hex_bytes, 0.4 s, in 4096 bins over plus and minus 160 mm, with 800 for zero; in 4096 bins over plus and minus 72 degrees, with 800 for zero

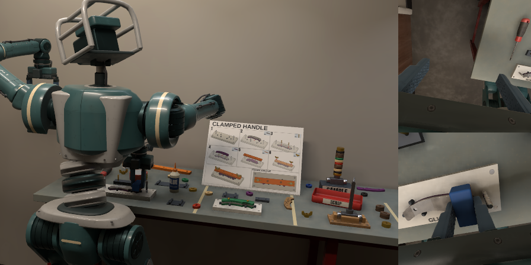R -215 538 1485, 0 100 2, 98 1 -18, 30. L -659 231 1696, 0 100 0, 98 0 -21, 110. Base. Camera 1388, 1 21 98, 100 -5 0

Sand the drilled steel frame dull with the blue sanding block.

81672A801800800800CF2800800800800800800000800800800
